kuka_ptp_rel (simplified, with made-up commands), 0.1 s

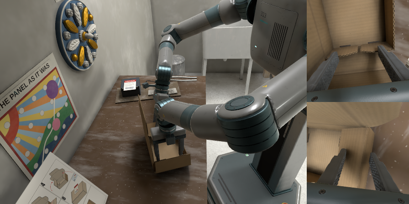R joints 57 42 -85 112 49 -58 78, 580 -113 72, 32 35 -88, 0 -93 -37, 51. L joints 85 24 -115 98 80 -63 -14, 578 102 80, 2 0 -100, -100 3 -2, 87. Torso joints 824. Base. Camera 709 668 820, -13 -78 -61, -97 24 -10

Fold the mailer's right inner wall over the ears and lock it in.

R: PTP_REL {A1 -1.43, A2 -2.32, A3 -2.14, A4 0.08, A5 -9.17, A6 -5.09, A7 2.37}
L: GRIP(87.7)
